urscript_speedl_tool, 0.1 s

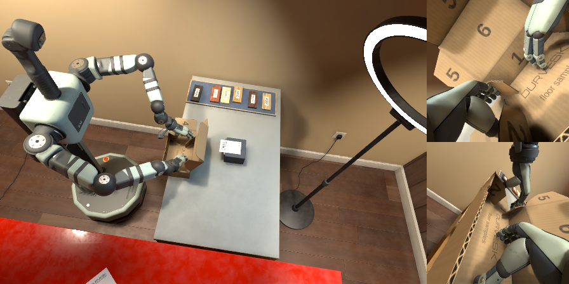R -93 1307 605, 3 100 3, 49 -4 87, 79, tips 11 -10 101, 17 81 105, 3 82 105, -10 82 102. L -71 1284 757, 11 99 -1, -99 11 12, 66, tips 12 0 104, 17 -78 105, 3 -79 105, -11 -79 102. Base. Camera 2179, 6 86 50, 100 -7 0

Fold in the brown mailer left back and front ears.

speedl(in_tool([-0.001, -0.004, -0.001, 0.00, 0.00, 0.00]), a=5) # right
rq_move(51) # right
set_thumb([-0.001, 0.010, 0.008]) # right
set_index([0.000, 0.000, 0.000]) # right
set_middle([0.000, 0.000, 0.000]) # right
set_ring([0.000, 0.000, 0.000]) # right
speedl(in_tool([0.116, 0.076, 0.002, -0.18, -0.01, -0.06]), a=5) # left
rq_move(49) # left
set_thumb([0.000, 0.000, 0.000]) # left
set_index([0.000, 0.000, 0.000]) # left
set_middle([0.000, 0.000, 0.000]) # left
set_ring([0.000, 0.000, 0.000]) # left
set_base([0.000, 0.000, 0.00])
